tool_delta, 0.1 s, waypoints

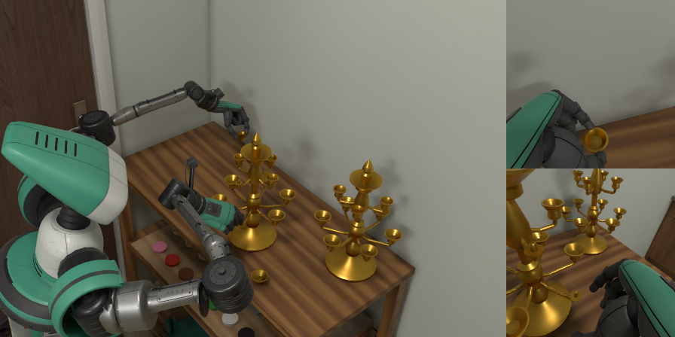R -31 1169 1296, 14 85 50, 97 -2 -24, 38, tips 15 10 124, 15 83 125, 6 43 74, -10 40 66, -22 39 60. L 1 1198 1760, 37 87 -33, -71 3 -71, 19, tips 15 -24 124, 15 -70 126, 7 -45 65, -10 -42 58, -22 -41 52. Base. Camera 1336, 2 61 79, 100 -4 0

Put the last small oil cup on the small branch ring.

R467539512508499487501t500500500i500500500m500500499r500500499l500499499 L550516478506501490486t501492499i501508499m500500499r500500500l500500500 B500500500
